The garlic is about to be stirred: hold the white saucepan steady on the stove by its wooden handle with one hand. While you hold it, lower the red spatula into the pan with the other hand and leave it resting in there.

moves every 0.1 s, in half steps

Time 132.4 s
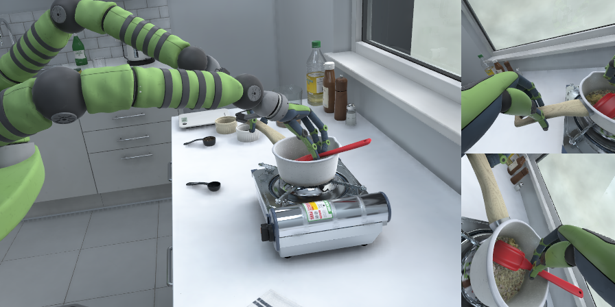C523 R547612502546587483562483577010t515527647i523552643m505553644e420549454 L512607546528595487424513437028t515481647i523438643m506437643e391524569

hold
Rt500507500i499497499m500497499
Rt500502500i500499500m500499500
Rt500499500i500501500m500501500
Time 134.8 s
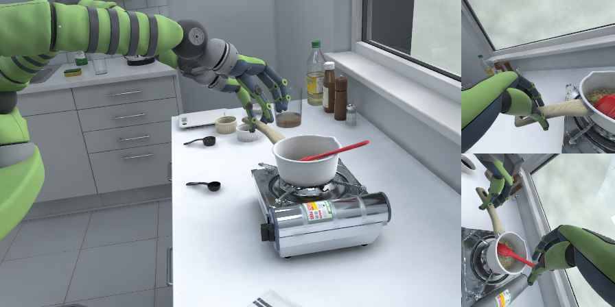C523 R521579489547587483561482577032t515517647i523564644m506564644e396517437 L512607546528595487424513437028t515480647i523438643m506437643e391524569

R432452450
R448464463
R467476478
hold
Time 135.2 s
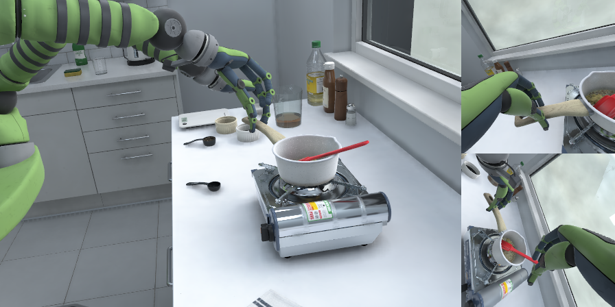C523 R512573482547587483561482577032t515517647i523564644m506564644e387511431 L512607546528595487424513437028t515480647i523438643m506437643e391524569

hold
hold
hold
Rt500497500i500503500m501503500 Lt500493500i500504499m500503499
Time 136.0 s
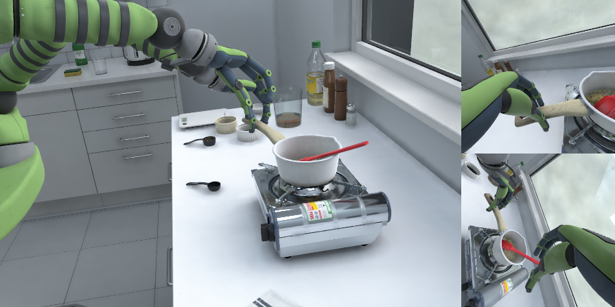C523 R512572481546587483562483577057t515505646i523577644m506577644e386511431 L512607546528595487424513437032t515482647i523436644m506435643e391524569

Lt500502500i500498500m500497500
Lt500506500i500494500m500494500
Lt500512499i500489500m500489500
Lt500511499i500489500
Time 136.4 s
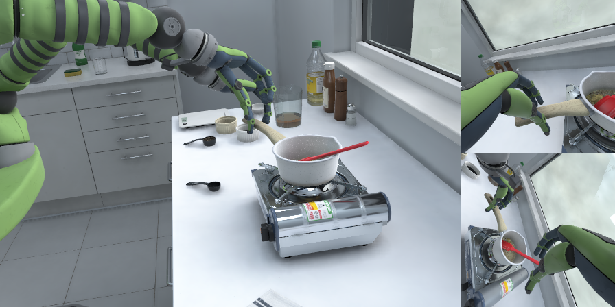C523 R512572481546587483562483577059t514504646i523578644m506578644e386511431 L512607546528595487424513437049t515491646i523428644m506426643e391524569

hold
hold
hold
L497496504
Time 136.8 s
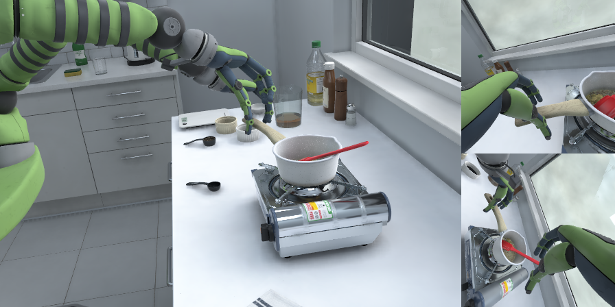C523 R512572481546587483562483577059t514504646i523578644m506578644e386511431 L512607546528595487424513437058t515496646i523423644m506423643e391524569

L495484505
L492468509
L485446514
L478430521
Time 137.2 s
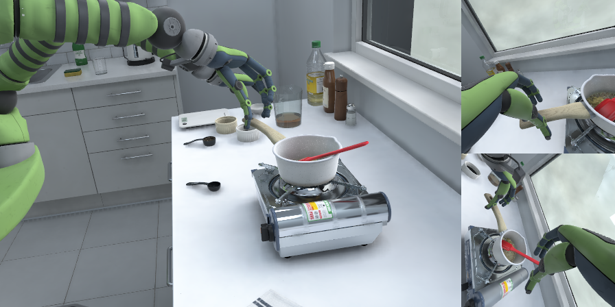C523 R512572481546587483562483577059t514504646i523578644m506578644e386511431 L511602547528595487424514437058t515496646i523423644m506423643e390522570

L462416530
L447410538
L429412545
L419420549
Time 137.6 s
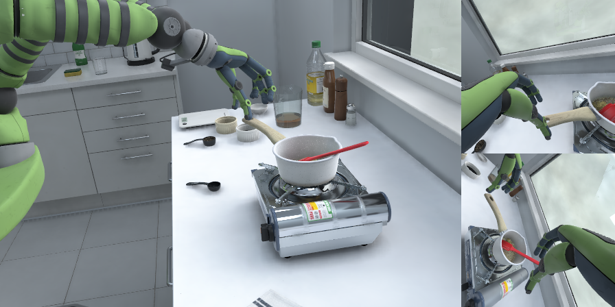C523 R512572482546587483562483577059t514504646i523578644m506578644e386511431 L503588553528595487424514437058t515496646i523423644m506423643e382511576

L419434547
L425444544
L437456536
L451464528
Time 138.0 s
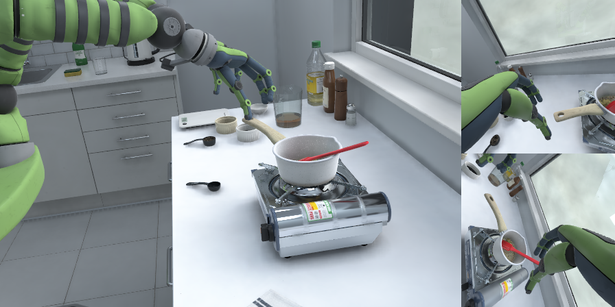C523 R511572482546587483562483577059t514504646i523578644m506578644e386511431 L492579559528595487424514437058t515496646i523423644m506423643e371501582

L469478517
L484488509
hold
hold
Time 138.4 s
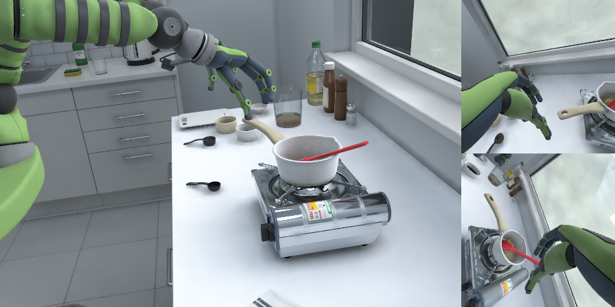C523 R512572482546587483562483577059t514504646i523578644m506578644e386511431 L489578561528595487424513437058t515496646i523423644m506423643e367498584

hold
hold
hold
hold
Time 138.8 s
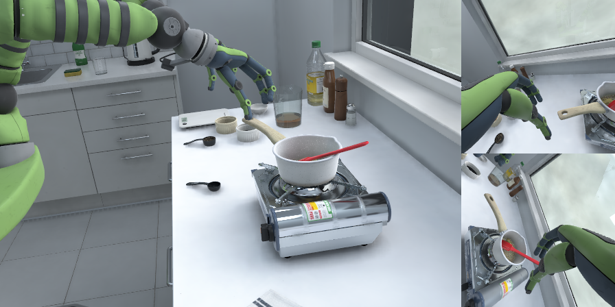C523 R512572482546587483562483577059t514504646i523578644m506578644e386511431 L489578561528595487424513437058t515496646i523423644m506423643e367498584

hold
hold
hold
hold
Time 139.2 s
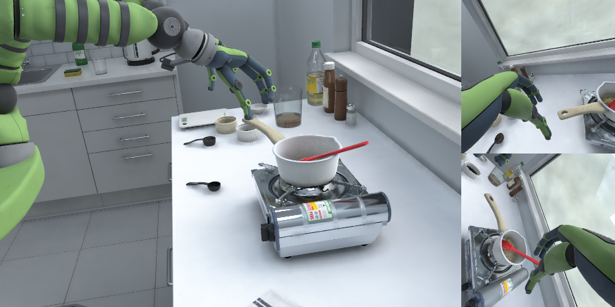C523 R512572482546587483562483577059t514504646i523578644m506578644e386511431 L489578561528595487424513437058t515496646i523423644m506423643e367498584

hold
hold
hold
hold
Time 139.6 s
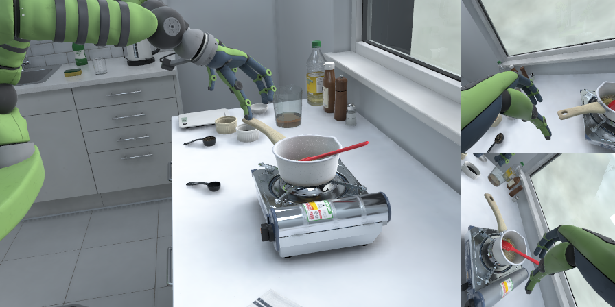C523 R512572482546587483562483577059t514504646i523578644m506578644e386511431 L489578561528595487424513437058t515496646i523423644m506423643e367498584

done
